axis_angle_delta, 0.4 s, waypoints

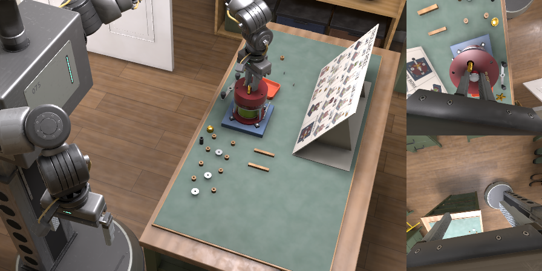R 441 -371 458, 0 0 -100, -99 -10 0, 110. L 552 458 175, 0 0 -100, -88 48 0, 21. Base. Camera 868 -813 1418, -23 61 -76, 93 37 2

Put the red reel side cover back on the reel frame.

right position: 0.0 0.0 0.0; rotation: 0.06 -0.13 0.99 0.6
left position: 0.0 0.0 -0.2; rotation: -0.05 -0.14 -0.99 0.7; gripper: 1.2
base: 0.0 0.0 0.0
